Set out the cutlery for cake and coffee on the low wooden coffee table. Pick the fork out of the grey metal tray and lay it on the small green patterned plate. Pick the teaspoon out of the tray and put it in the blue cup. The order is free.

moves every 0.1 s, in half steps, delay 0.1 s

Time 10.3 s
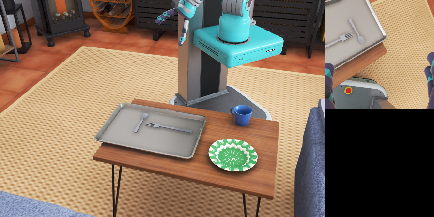C535 R504618543441581495438459567106t500437622i510562623m490562623e569539591

R500504500
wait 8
R500506498t500501500i500499500m500499500
R497518488498506499500t500509500i500491500m500491500
R492532477493514498500t500512500i500488500m500488500
R487552462489524497500t500511499i500489499m500489499
R481568449484532494500t500508499i500490499m500490499
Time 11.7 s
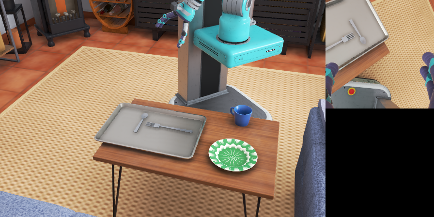C535 R502622539442581496442462572092t500446623i510552624m490552624e564540584

R479576441480536486500t500506500i500489496m500489496
R479576441479536480500t500506500i500488492m500488492
R478572446480534478500t500506498i500486487m500486487
R480566451484530477500t500507495i500488489m500488489
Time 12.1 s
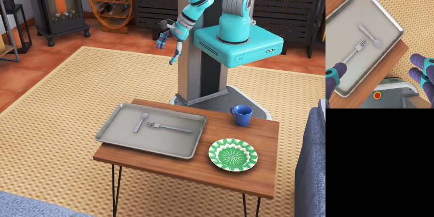C535 R498637527451587500460478589069t500454622i510537618m490537618e552548567

R484552461489518482500t500508492i500489493m500489493
R491536473493508489500t500509490i500490498m500490498
R497520486t500511490i500495499m500495499
Rt500509494i500495500m500495500
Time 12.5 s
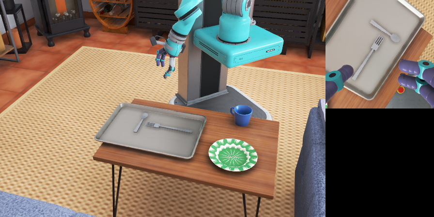C535 R495647520461592499470488595044t500465613i510524609m490524609e547554561

R500504500t500507497i500495500m500495500
Rt500506499i500496500m500496500
Rt500507500
R500504502t500506499
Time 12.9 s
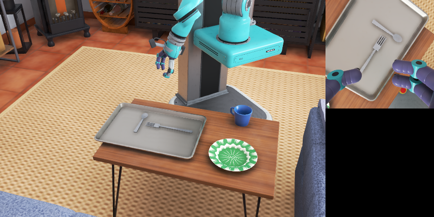C535 R495647520461592499470489595030t500475608i510519609m490519609e547554561

R500512502t500508497i500497498m500497498e506504507
R500524500t500499500i500499500m500499500e506516507
R500536500t500502499i500496499m500496499e506528507
R500544500t500500502i500501501m500501501e503534505
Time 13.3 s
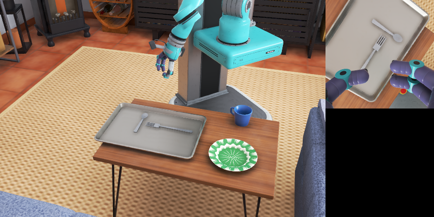C535 R495650520461592499470489595023t500480607i510517608m490517608e547558561

R500552500t500501501e503538503
R500554500e502540501
R500550500e503538505
R500548500e505536505
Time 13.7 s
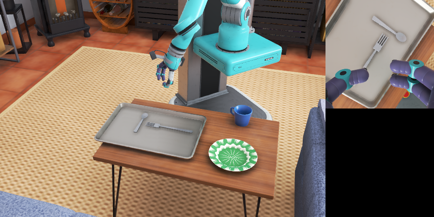C535 R495661520461592499470489595023t500481608i510518609m490518609e546568560

R500542500e506534507
R500544500e506534507
R502542501e506534507
R502544501e506534507
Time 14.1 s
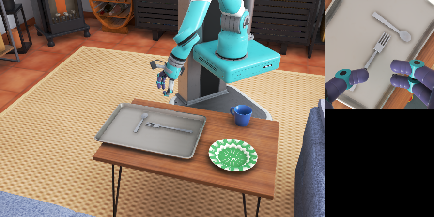C535 R495670520461592499470489595023t500481608i510518609m490518609e546577560

R500542500e506534507
R500542500e504534507
R500544500e504534507
R500544500e503536505
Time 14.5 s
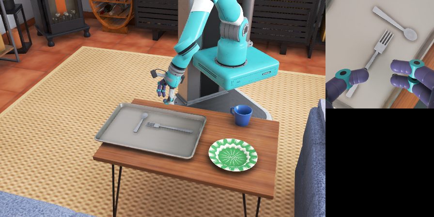C535 R495679520461592499470489595023t500481608i510518609m490518609e546586560

R500544500e504536507
R500544500e506536507
R500546500e506536507
R500544500e506536507
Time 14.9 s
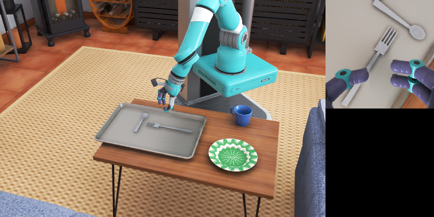C535 R495688520461592499470489595023t500481608i510518609m490518609e546595560

R500544500e506536507
R500538500e506534509
R500530500e509528512
R500518502e507514511
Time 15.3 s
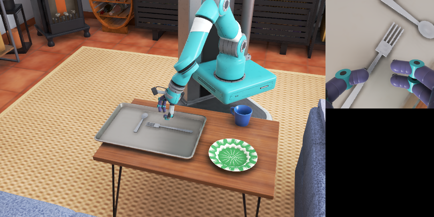C535 R495696520461592499470489595023t500481608i510518609m490518609e547603561

hold
hold
hold
hold
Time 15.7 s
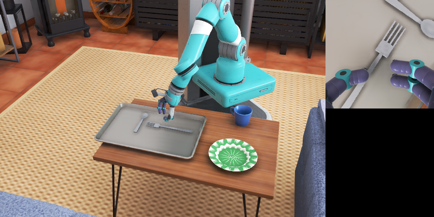C535 R495697520461592499470489595023t500481608i510518609m490518609e547604561

R503524495
R504544491
R504556491
R502554493
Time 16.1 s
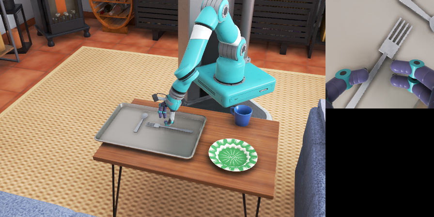C535 R496704518461592499470489595023t500481608i510518609m490518609e545607557

R501542498
R500526500
R500514500
R500510500
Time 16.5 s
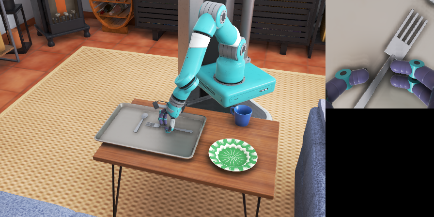C535 R496709518461592498470489595023t500481607i510518609m490519608e543610555

Rt500499501
hold
Rt500503501i500496500m500497501
Rt500504501i500495500m500496501
Ri500495500
Rt500503501i500495500m500496501
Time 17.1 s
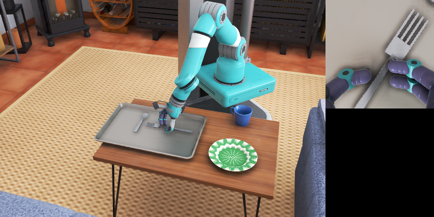C535 R496709518461592498470489595016t500485607i510514609m490516608e543610555

Rt500502501i500495500m500496501
Rt500502501i500495500m500496501
Rt500502501i500495500m500496501
Rt500503500i500495500m500496501
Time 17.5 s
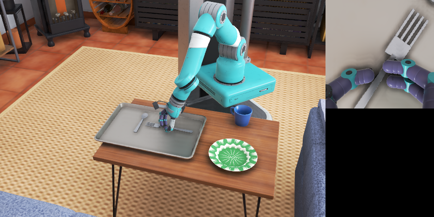C535 R496709518461592498470489595009t500487608i510509609m490513608e543610555

Rt500503500i500495500
Rt500499500i500500499m500501501
Rt500503498i500498498m500498500
Rt500506495i500495496m500495498
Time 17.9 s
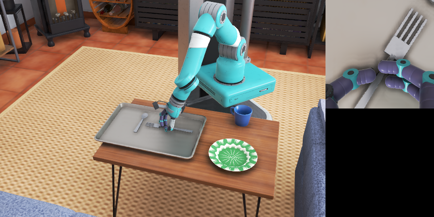C535 R496709518461592499470489595006t500488607i510505608m490512607e543610555

Rt500509494i500493495m500492497
Ri500495497
Rt500509495i500496498m500491497
Ri500498500
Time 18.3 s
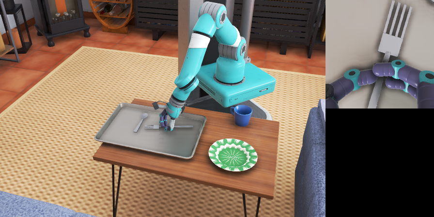C535 R496709518461592499470489595001t500490606i510499605m490512607e543610555

Ri500498500
R500504500t500508496m500490498
R500492502500498502500m500491498
R500472502
R500442500498494507500t500506497i500499500m500490495
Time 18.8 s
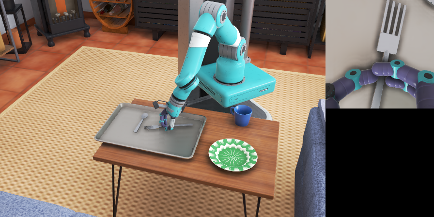C535 R496707518460592498469488594000t500492607i510499606m490513610e544609556

R502416500497490513500t500502499i500501501m500491496
R511402493498484517500t500501500i500502502m500492496
R521400487499478521500t500503499i500501501
R538410470498474519500t500505497m500493496
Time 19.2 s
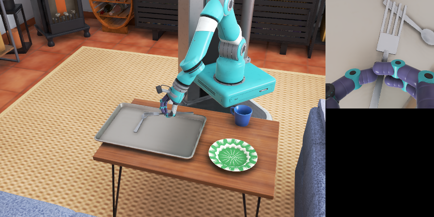C535 R498686516451587492460486590001t500490609i510500607m490511609e553599565

R557428453498472517500t500506496i500499499m500493496
R572456441499472513500t500507496i500498499m500492496
R580480433500470508500t500507495m500491495
R584496430501470506500t500508495i500498499
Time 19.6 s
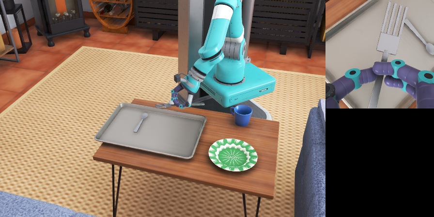C535 R512675504445581480443482580001t500490609i510499607m490511610e562596568

R586504430502470501500i500497499m500490495
R585506428501468498500
R585506428503468495500t500508495m500490494
R585506428502470493500
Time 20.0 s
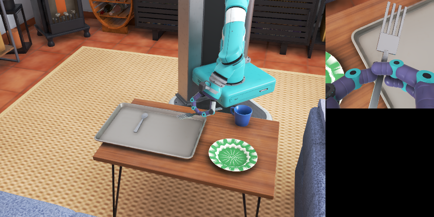C535 R530675489451582470427480565000t500490609i510498607m490511610e568598562

R585512428504472491500
R581524429507472488500
R577540434509472485500
R559564446510476483500
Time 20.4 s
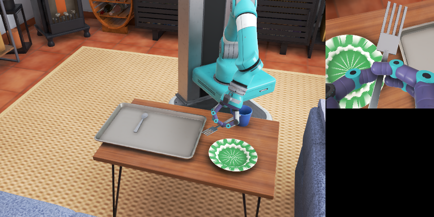C535 R548679474464587466414483548000t500490609i510498607m490511610e571604552

R540580461512480483500
R521574478509486487500
R508556492506492492500
R501530498503496495500
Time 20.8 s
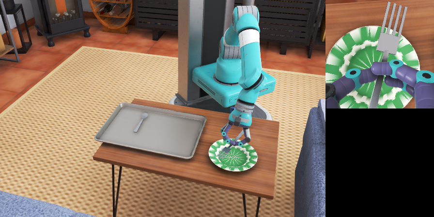C535 R554693468475592469408487537000t500490609i510498607m490511610e571612544

Rt500506497i500499500m500491495
R498504500t500504498i500501501m500492496
hold
hold
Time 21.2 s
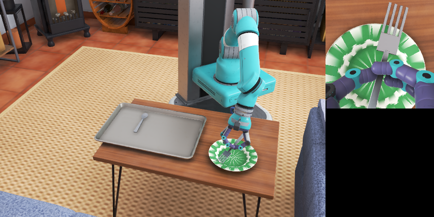C535 R554694468476592469408488536000t500490610i510499608m490511610e571613543

Rm500493496
R500504502
hold
hold
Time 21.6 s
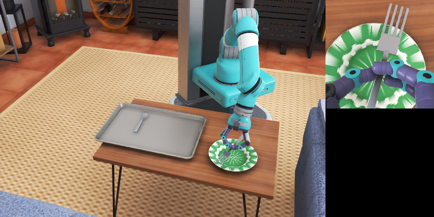C535 R554695468476592469408488536001t500490610i510499608m490511610e571613543

hold
R498518500
R498536500
R498542500i500501500
R498540500
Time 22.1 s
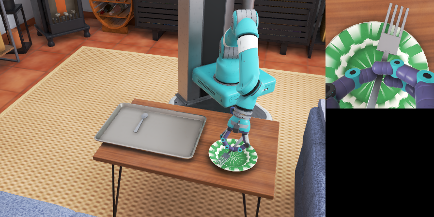C535 R554699468476592469408488536001t500490610i510499608m490511610e570615541

R500530500
R500520500m500494496
R500510500t500504498m500494497
Rt500504498m500493496
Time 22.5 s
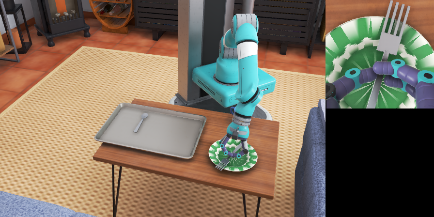C535 R554704468476592469408489536001t500490609i510500608m490511609e570617540

Ri500499500
Rt500505497m500492496
Rt500504498m500494497
R500508500t500501499m500498499
Rt500499500i500501500m500501500
R500508500t500497500i500503500m500502500
R500504502t500496500i500505500m500504500
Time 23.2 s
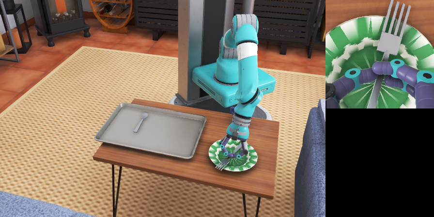C535 R554704468476592469408489536002t500490609i510500608m490512609e570617539

R500488502498500500500t500495500i500506500m500505500
R498468500496498501500t500492500i500516501m500509500
R495444503494496499500m500505500
R487426507492492500500t500496499i500511501m500502500
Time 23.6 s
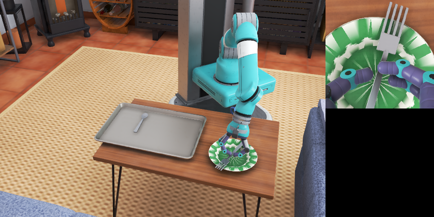C535 R554700468476591467407489536017t500483609i510510608m490518609e570613543

R469416518488488503500
R451420528486488503500
R429442540486488503500
R415468548491488504500i500501500
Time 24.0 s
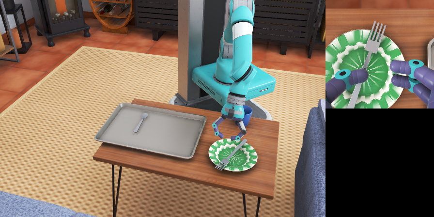C535 R546682473478588457405491529024t500480608i510518609m490519609e566602555

R408490551494490508500
R406502554496490507500
R406508554500492508500
R404508554502494510500
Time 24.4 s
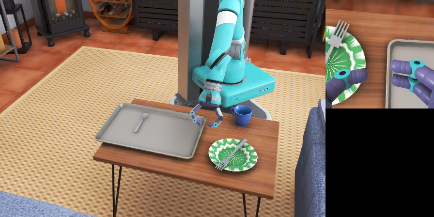C535 R526680484478585451403488522024t500480608i510518609m490519609e558598563

R404510552504494509500
R404510552506492507500
R404510552508492506500
R404508554507492504500
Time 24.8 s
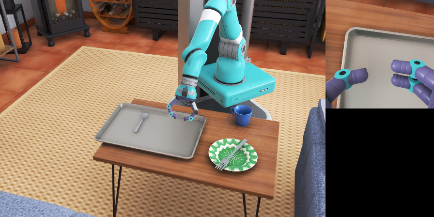C535 R506681495476585453403482517024t500480608i510518609m490519609e550599567

R406508554509490502500
R406512554508488498500
R406520552509488496500
R409532549511486495500
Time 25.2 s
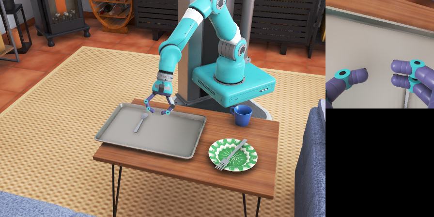C535 R485683507480587456402482508024t500480608i510518609m490519609e538604569

R424552541511486493500
R442566533508488492500
R465562519507492494500
R485550508505494497500
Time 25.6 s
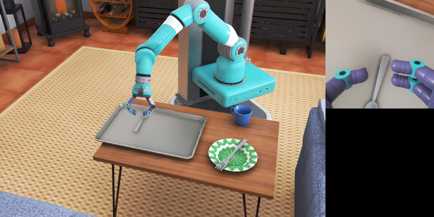C535 R471694515489591460401487498024t500480608i510518609m490519609e525614568

R498528500
R500512500
R502504500500500500500
R500502500
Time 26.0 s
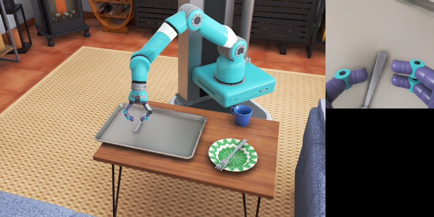C535 R470699516491592462401488496024t500480608i510518609m490519609e524616567

hold
R500506500
R500522500
R500538502
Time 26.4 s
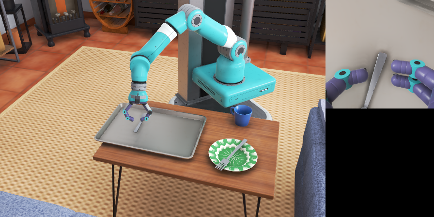C535 R470700516491592462401488495024t500480608i510518609m490519609e523617567

R500548502
R499548502
R498538500
R500524500
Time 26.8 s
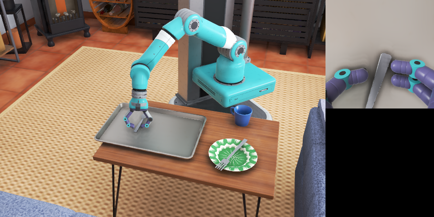C535 R469709516491592462401489496024t500480608i510518609m490519609e521621566

hold
Rt500500501
Rm500499501
hold
Rt500503501i500496500m500496501
Rt500504501i500495500
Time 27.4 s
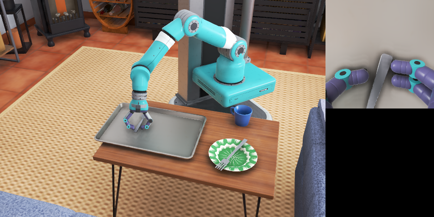C535 R469709516491592462401488496022t500481607i510518609m490519608e521622566

Rm500496501
Rt500503501i500495500m500496501
Ri500495500m500496501
Rt500502501i500495500m500496501
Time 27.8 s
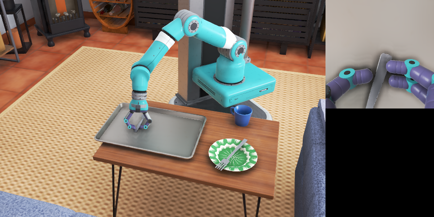C535 R469709516491592462401488496013t500486607i510512609m490515608e521622566

Rt500502501i500495500m500496501
Rt500503501i500495500m500496501
Ri500495500
R502510500t500503501i500495500m500497502
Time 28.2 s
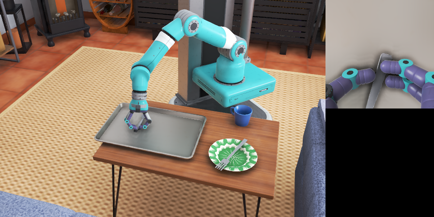C535 R469709516491592462401488496006t500489608i510506609m490511607e521622566

Rt500503501m500497502
Rt500502498i500498498m500499500
Rt500506496i500496497m500495498
Rt500509493i500494495m500492496
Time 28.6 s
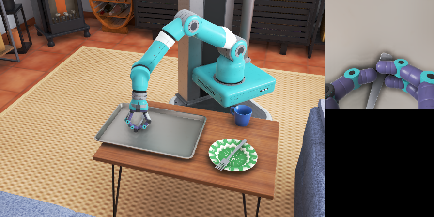C535 R469709516491592462401488496003t500490607i510502608m490512607e521622566

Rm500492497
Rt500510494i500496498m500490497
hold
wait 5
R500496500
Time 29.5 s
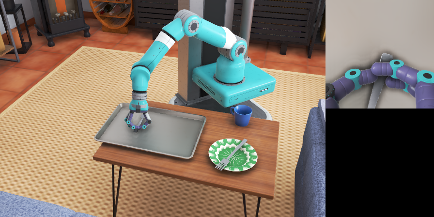C535 R469709516490592462401488496000t500491607i510499606m490512607e521622566

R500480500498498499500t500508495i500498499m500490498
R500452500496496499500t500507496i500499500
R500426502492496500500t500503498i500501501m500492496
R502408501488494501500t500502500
